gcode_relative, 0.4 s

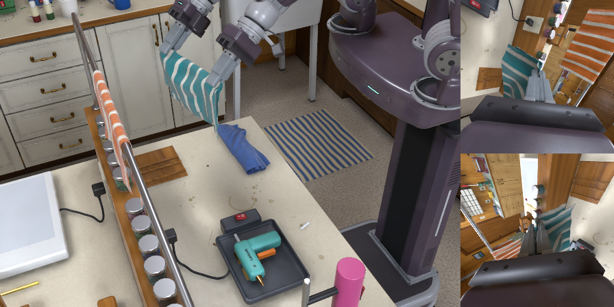R 587 -184 1177, 73 22 -64, -60 -22 -77, 7. L 530 -1 1176, 74 23 -64, 60 21 77, 3. Base. Camera 823 925 1780, -25 -72 -64, -93 36 -4

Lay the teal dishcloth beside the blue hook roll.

T1 G91 G1 X-7.3 Y24.4 Z-35.1 A-1.8 B8.7 C7.2 S6.4
T2 G91 G1 X-30.7 Y14.6 Z-34.9 A-1.8 B8.8 C7.4 S3.9
